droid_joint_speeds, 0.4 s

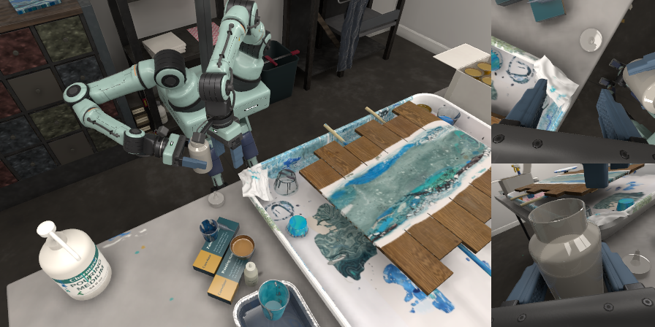R joints 113 83 89 137 -38 29 107, 272 -216 91, 61 76 -22, 78 -62 0, 65. L joints -56 56 -18 59 -9 74 147, 385 -187 170, 9 4 -100, -97 -21 -9, 68. Torso joints 308. Camera 999 -472 853, -60 33 -73, 52 85 -4

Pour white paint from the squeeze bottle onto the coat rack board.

[-0.52, -0.52, 0.09, -0.14, 0.15, -0.61, 0.40, 0.35, -0.12, -0.66, -0.19, 1.06, -0.54, -0.58, -0.03, 0.28, 0.000]
